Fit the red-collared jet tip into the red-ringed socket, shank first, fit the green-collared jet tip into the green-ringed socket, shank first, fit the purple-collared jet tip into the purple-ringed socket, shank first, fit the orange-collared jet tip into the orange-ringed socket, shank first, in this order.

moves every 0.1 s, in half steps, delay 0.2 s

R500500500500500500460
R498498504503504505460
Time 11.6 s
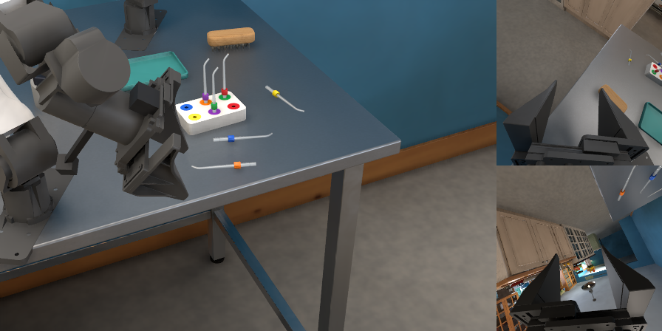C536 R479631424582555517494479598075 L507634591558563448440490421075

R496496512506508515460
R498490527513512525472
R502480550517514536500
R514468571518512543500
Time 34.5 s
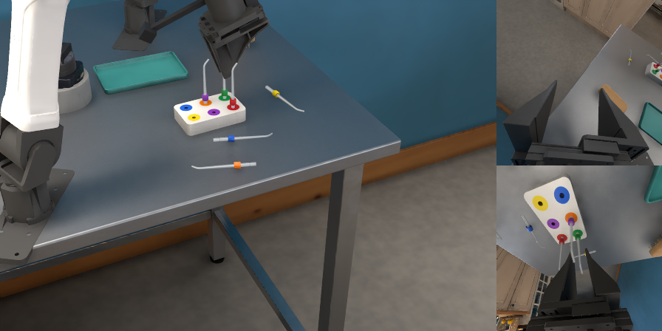C536 R489641511533593517465495594022 L507634591558563448440490421075

R478444487499504498500
R471424482499506498500
R469402483502510492500
R470392488506514487500
R471406490511524479500
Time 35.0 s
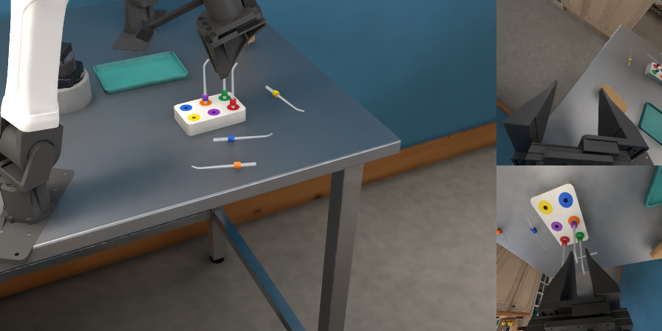C536 R487640509532594515466496594022 L507634591558563448440490421075

R469430491513534476500
R467456492516542472500
R463482492518546471500
R465514495517542474500
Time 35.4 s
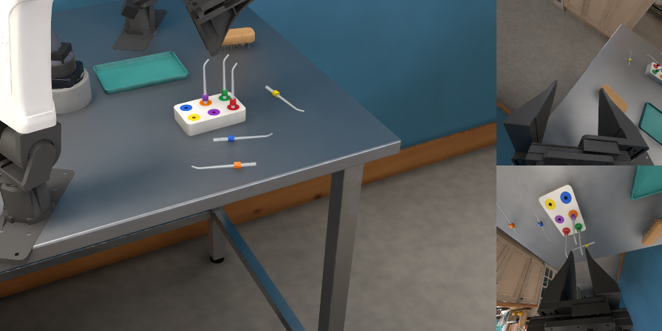C536 R484627509538591517471494595022 L507634591558563448440490421075

R473540502516534476500
R486566504509524483500
R495586503501516490500
R500580500497510495500
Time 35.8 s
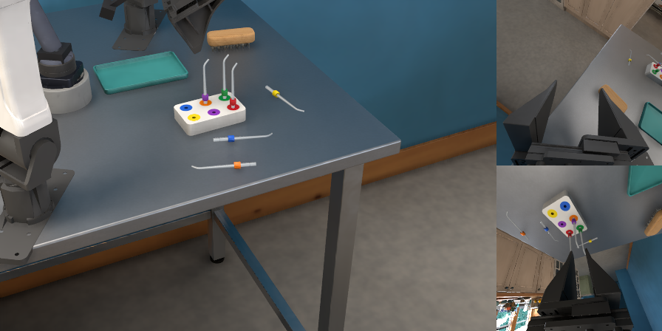C536 R477628507548587515484492598022 L507634591558563448440490421075

R502560499496506498500
R503540501
R501528502
hold
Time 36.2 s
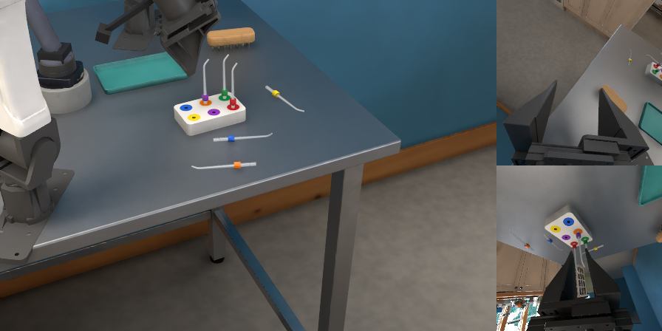C536 R475637506550586511490493599022 L507634591558563448440490421075

hold
hold
R500512500
R502512499
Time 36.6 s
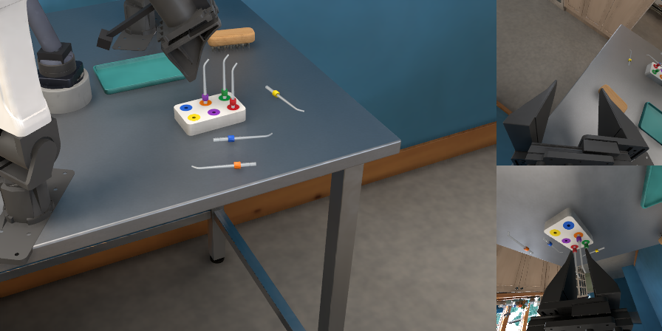C536 R475639506550586511490493599022 L507634591558563448440490421075

R510514494496502498500
R521518492
R527526495499500498500
R531536500500498500500
R532544499
R529550501
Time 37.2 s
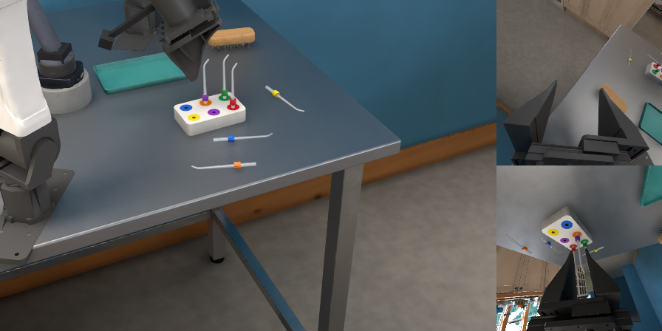C536 R477640506551585512490492599022 L507634591558563448440490421075

R522548501498496504500
R517542501
R512534500499498505500
hold
